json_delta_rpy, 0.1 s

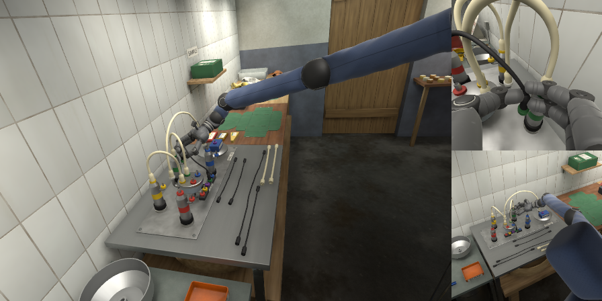R 1010 -761 165, 79 47 -40, 53 -85 4, 2, tips 0 -16 158, 15 5 158, -15 12 161. Base. Camera 883 288 701, -8 -88 -47, -98 15 -12

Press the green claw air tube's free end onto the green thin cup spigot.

{"arm": {"position": {"x": 0.5, "y": -0.4, "z": -2.3}, "grip": 0.00}}
